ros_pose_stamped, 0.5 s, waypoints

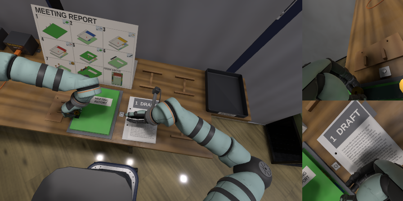R 396 -91 110, 1 94 -34, 0 -34 -94, 15, tips 13 26 104, 18 53 105, 3 53 105. L 397 141 46, 0 0 -100, 54 -84 1, 13, tips 15 -23 104, 18 -48 104, 4 -49 104. Base. Camera 212 -136 679, 43 -5 -90, 12 -99 12
right_pose: {position: {x: 0.3963, y: -0.0909, z: 0.1096}, orientation: {x: -0.818, y: 0.004, z: -0.003, w: 0.575}}
right_gripper: {position: 0.0150}
right_thumb: {thumb_x: 0.0129, thumb_y: 0.0257, thumb_z: 0.1041}
right_index: {index_x: 0.0178, index_y: 0.0533, index_z: 0.1053}
right_middle: {middle_x: 0.0033, middle_y: 0.0533, middle_z: 0.1054}
left_pose: {position: {x: 0.3970, y: 0.1406, z: 0.0458}, orientation: {x: 0.959, y: 0.283, z: 0.001, w: 0.002}}
left_gripper: {position: 0.0126}
left_thumb: {thumb_x: 0.0146, thumb_y: -0.0234, thumb_z: 0.1044}
left_index: {index_x: 0.0176, index_y: -0.0484, index_z: 0.1044}
left_middle: {middle_x: 0.0040, middle_y: -0.0489, middle_z: 0.1041}
base: {forward: 0.0000, left: 0.0000, turn_left: 0.000}

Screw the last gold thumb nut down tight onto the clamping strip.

right_pose: {position: {x: 0.3958, y: -0.0912, z: 0.1098}, orientation: {x: -0.818, y: 0.004, z: -0.003, w: 0.575}}
right_gripper: {position: 0.0152}
right_thumb: {thumb_x: 0.0130, thumb_y: 0.0250, thumb_z: 0.1041}
right_index: {index_x: 0.0185, index_y: 0.0532, index_z: 0.1052}
right_middle: {middle_x: 0.0032, middle_y: 0.0533, middle_z: 0.1055}
left_pose: {position: {x: 0.3968, y: 0.1390, z: 0.0446}, orientation: {x: 0.971, y: -0.237, z: 0.000, w: -0.001}}
left_gripper: {position: 0.0000}
left_thumb: {thumb_x: 0.0117, thumb_y: -0.0436, thumb_z: 0.0976}
left_index: {index_x: 0.0170, index_y: -0.0424, index_z: 0.1022}
left_middle: {middle_x: 0.0042, middle_y: -0.0416, middle_z: 0.1007}
base: {forward: -0.0001, left: 0.0001, turn_left: 0.000}
